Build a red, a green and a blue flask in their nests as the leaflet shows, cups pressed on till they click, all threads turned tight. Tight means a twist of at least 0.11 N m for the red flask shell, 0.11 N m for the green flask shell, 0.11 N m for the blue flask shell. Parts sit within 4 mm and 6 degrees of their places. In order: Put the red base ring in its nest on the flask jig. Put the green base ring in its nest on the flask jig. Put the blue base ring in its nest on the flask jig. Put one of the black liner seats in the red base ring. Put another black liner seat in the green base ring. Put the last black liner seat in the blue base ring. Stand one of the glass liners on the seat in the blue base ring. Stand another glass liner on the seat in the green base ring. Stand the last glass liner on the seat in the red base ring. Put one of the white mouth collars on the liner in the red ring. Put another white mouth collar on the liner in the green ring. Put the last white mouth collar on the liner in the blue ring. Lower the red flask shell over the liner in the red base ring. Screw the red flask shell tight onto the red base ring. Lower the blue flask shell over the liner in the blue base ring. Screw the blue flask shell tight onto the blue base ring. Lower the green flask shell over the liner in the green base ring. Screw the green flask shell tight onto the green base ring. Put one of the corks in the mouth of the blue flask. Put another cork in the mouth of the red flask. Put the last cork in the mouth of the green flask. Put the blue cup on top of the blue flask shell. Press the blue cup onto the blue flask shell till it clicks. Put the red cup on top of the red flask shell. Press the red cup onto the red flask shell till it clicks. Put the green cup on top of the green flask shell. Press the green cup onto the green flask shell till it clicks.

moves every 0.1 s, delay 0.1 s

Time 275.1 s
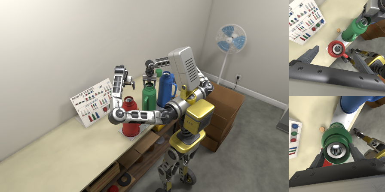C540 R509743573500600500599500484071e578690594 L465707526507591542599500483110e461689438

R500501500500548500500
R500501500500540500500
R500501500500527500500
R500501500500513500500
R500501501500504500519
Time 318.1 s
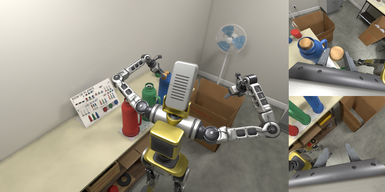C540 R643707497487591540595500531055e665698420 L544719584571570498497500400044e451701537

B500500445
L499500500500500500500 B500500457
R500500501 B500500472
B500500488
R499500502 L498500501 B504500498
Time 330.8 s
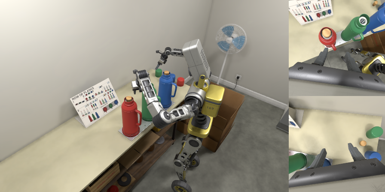C540 R531758677458589516536500593070e625713652 L490707512490591540597500525055e522688430

R510538537501516501500
R511537537501515502500
R514537537501515501500
R515537536501515501500
R515538535501514501500
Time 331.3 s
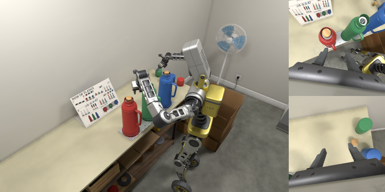C540 R538779697463588528561500579070e623718652 L490707512490591540597500525055e522688430

R515539534501514501500
R516539533502515501500
R516539531502514501500
R514538526501512501500
R511536519501510501500
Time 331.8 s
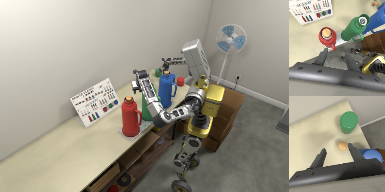C540 R547800715471587539580500561070e616725651 L490707512490591541597500525055e522688430

R505528510501506501500
R501519503
R499509501
R500503500
hold
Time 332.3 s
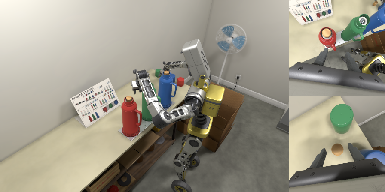C540 R549811719472587542584500554070e610733649 L490707512490591540597500525055e522688430

hold
R499509499
R498518499
R498520499
R499515500
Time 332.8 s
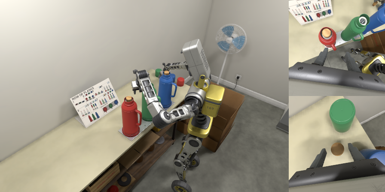C540 R548816719473587542584500555070e608736648 L490707512490591540597500525055e522688430

R500509500
hold
R500500500
R500499500500500500460
R500499500500500500460
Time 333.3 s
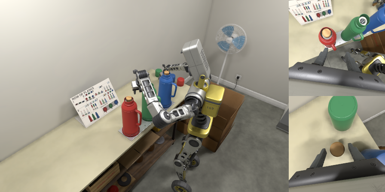C540 R548819718473587542584500555067e605739647 L490707512490591540597500525055e522688430

R500500500500500500460
R500500500500500500490
R500500500500500500490
R500500500500500500490
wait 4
R500488500
R499475499500499500500
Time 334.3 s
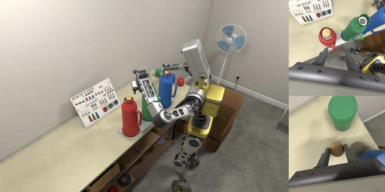C540 R548819718473587542584500555044e605739647 L490707512490591540597500525055e522688430

R495465491500495499500
R488462481500490500500e522471509
R482461472500486500500
R480463466499484500500
R479464463499483500500
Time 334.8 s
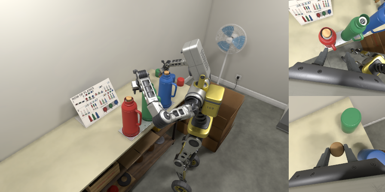C540 R544802711467586538576500565044e615726651 L490707512490591540597500525055e522687430

R479464463500483500500
R479465461500483500500
R480466460500483500500
R481467459499483500500
R482467459499483500500
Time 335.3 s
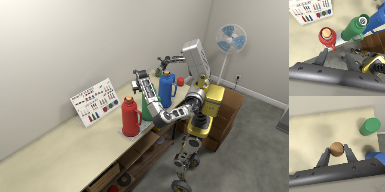C540 R532783691457586527552499585044e622719652 L490707512490591540597500525055e522687430

R483467458500483500500
R484468457500483500500
R486469456499483500500
R487469455499483500500e493490499
R488469455500483500500e491490500
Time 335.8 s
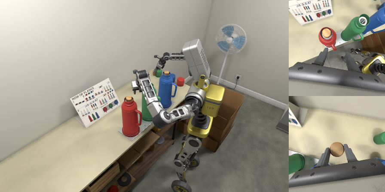C540 R524765668451587512523500597044e622716652 L490707512490591540597500525055e522687430

R489469455500483500500e490489499
R491471454499483499500e487489499
R492471454499483499500e487492499
R492471452500483500500e486492499
R493472452500483500500e485491498
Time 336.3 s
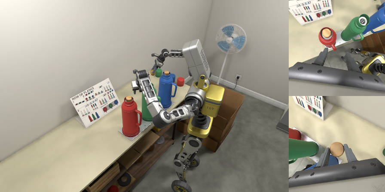C540 R518748643451587496491500600044e617710652 L490707512490591540597500525055e522687430

R494472452499483500500e483490497
R495472452499483500500e481490496
R496473451500483500500e480488495
R497474451500483500500e477487493
R498475450500483500500e477487492
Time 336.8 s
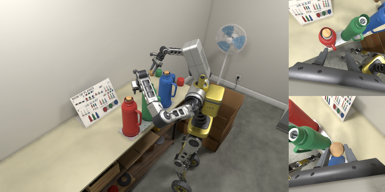C540 R515733617454587480460500592044e606704650 L490707512490591540597500525055e522687430

R498477450500483500500
R499478449499482500500
R500481449499483500500
R501489453500485500500
R502497460500488500500
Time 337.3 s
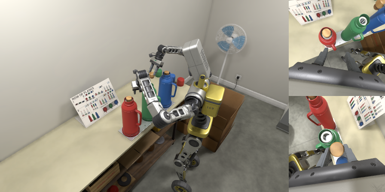C540 R514721590463587467433500574044e592698644 L490707512490591540597500525055e522687430

R502506476499493500500
R501511492
R500510500
R500506501
hold
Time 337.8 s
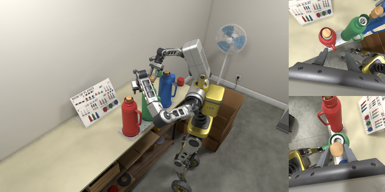C540 R515723578467587462425501566044e587698642 L490707512490591540597500525055e522687430

hold
hold
R496501496
R491502491
R488503488501500500500
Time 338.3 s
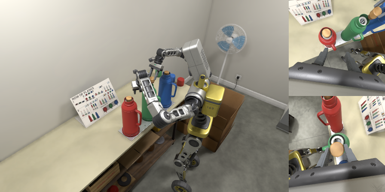C540 R514724577467587462425501566044e586698641 L490707512490591540597500525055e522687430

R488503487
R490502489e491496493
R493502493
R497505496
R499509499
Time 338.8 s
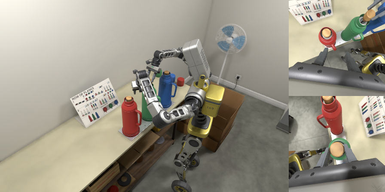C540 R508726572467587463425500566044e580697637 L490707512490591540597500525055e522688430

R500511500
R500510501
R500510500
R500509500
hold
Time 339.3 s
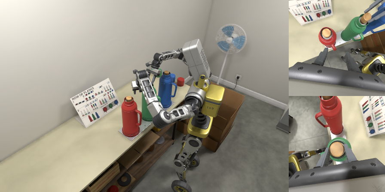C540 R508732572467587463425500566044e580699638 L490707512490591540597500525055e522687430

hold
hold
R500503500
R500506500
R500507500
R500506500
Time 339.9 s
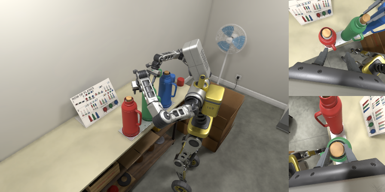C540 R508733572467587463425500566044e580700638 L490707512490591540597500525055e522688430

hold
R500501500500500500511
hold
hold
hold
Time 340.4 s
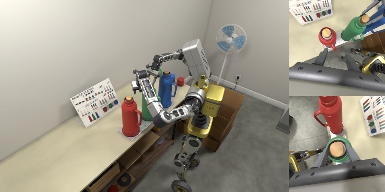C540 R508735572467587463425500566055e580701638 L490707512490591540597500525055e522688430

R500498500
R500487500
R501478504500501500540
R504482521503507497540
R506492541506512495540
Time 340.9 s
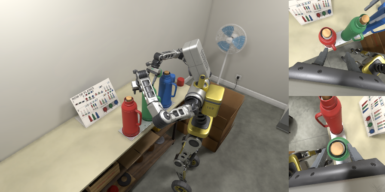C540 R509729573467587464426500567079e580699638 L489707512490591541597500525055e522687430

R509502552506514493514
R511509555506515493500e523498512
R513512554506515493500e524500512
R515512553505515492500e522501510
R516513553504515492500
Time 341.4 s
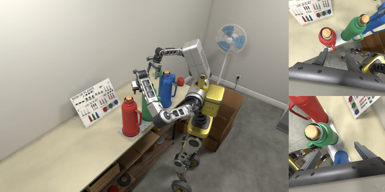C540 R515732601471594482447500585108e591697643 L490707512490591541597500525055e522688430

R517513552504515493500 L500500500
R518513552504515493500
R518514551503515493500
R519514551502516494500
R519515550502516495500
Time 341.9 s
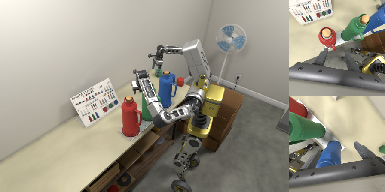C540 R524739629481598494473500596108e602700648 L490707512490591541597500525055e522688430

R520515549501516495500
R521515548501515495500e518505504
R521515548501515496500e517504503
R520516548500516497500e515504502
R521518548500517498500e515506502
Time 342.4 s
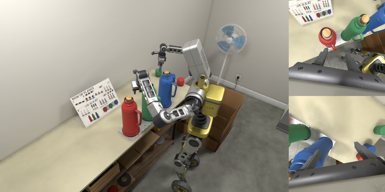C540 R536747656488599500502500600108e612704651 L490707512490591541597500525055e522688430

R521518547500516499500e514507502
R522519546500516499500e511510502
R523520545501517500500e510509502
R523522544501517501500
R523522543501517501500
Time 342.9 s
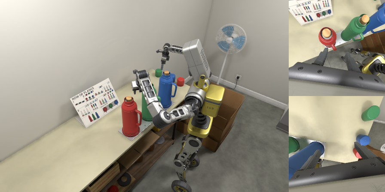C540 R548758681490599503533500594108e619708652 L490707512490591541597500525055e522688430

R524525542501517501500
R524527541502517502500
R525529539502517503500
R526531536503517503500
R527533533503518503500
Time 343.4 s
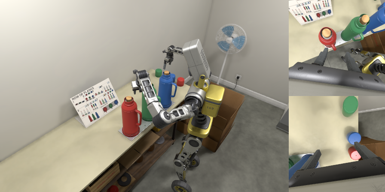C540 R561772703488599508561501579108e623713652 L490707512490591541597500525055e522688430

R526535530504518503500
R526538527504517503500
R526540524504516504500
R523540519505511504500
R518537513505504503500
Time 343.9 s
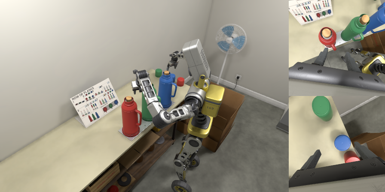C540 R576793718487597519583501556108e625720652 L490707512490591541597500525055e522688430

R509529506504501502500
R502520502
R500510500
R500503500
hold
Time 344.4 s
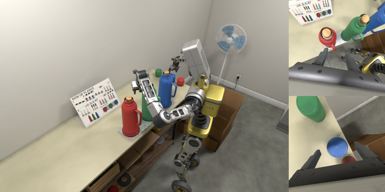C540 R579804720485596523584500554108e625725651 L490707512490591540597500525055e522688430

hold
R499510499500499500500
R498520499
R498527500
R499528501
R500524500
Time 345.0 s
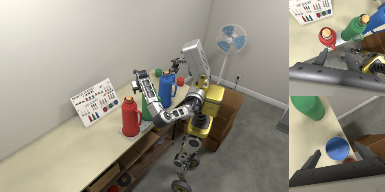C540 R579812720485596523584500555108e621729651 L490707512490591540597500525055e522688430

R500517500
R501508500
hold
R500500500
R500500500500500500460
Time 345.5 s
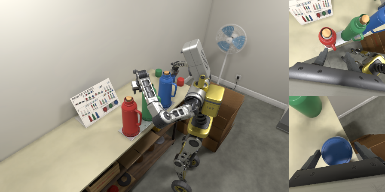C540 R579819720485596523584500555108e617734649 L490707512490591540597500525055e522688430

R500500500500500500460
R500500500500500500460
R500500500500500500490
R500500500500500500490
R500500500500500500490
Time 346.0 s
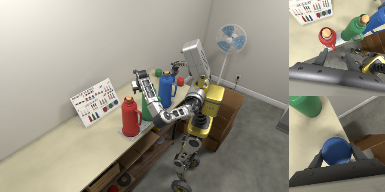C540 R579819720485596523584500555078e617734649 L490707512490591540597500525055e522688430

R500500500500500500490
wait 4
R500487500
R499473499500499500500
R493463495500496500500e516473506
R483458490500492500500
R474458484499488499500
